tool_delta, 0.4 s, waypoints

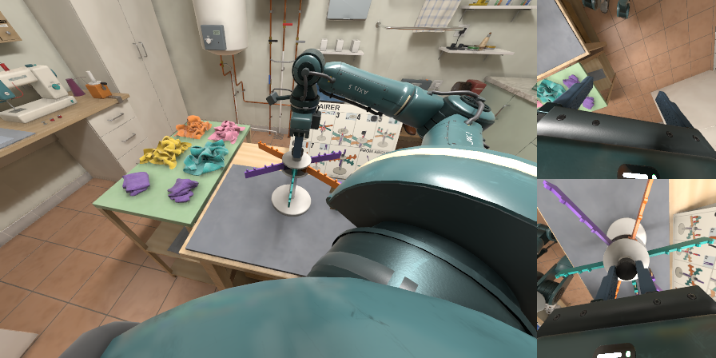R 86 302 437, 0 100 0, 23 0 97, 32. L -409 41 31, 0 100 0, -74 0 -67, 110. Base. Head -42 44. Camera 547, 0 69 72, 100 0 0

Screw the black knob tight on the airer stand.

R501500500499500603468 L500500500 B500500500 E501500
